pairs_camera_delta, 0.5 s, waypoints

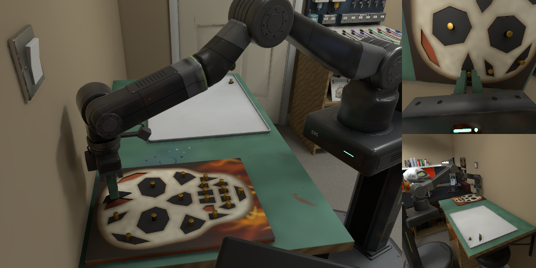R -205 133 793, 1 86 51, 35 47 -81, 11. Base. Camera 571, 0 -86 -51

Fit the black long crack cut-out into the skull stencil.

position x=+0 y=+13 z=+7 rotation rx=+0.0 ry=-0.4 rz=-0.3 grip=-11 | base forward=+0 left=+0 turn_left=+0.0
